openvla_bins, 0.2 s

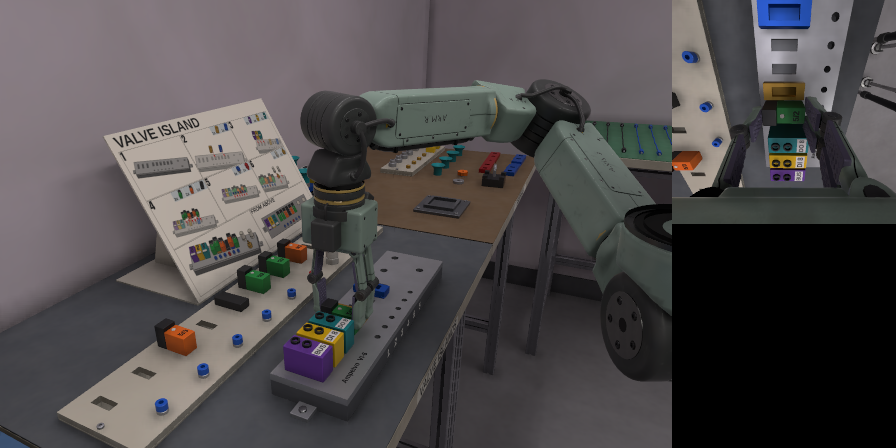R 7 109 675, 2 92 38, 89 16 -43, 51. Base. Camera 425, -2 -92 -38

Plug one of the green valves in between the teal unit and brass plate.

128 128 128 128 128 128 130 128 128 128
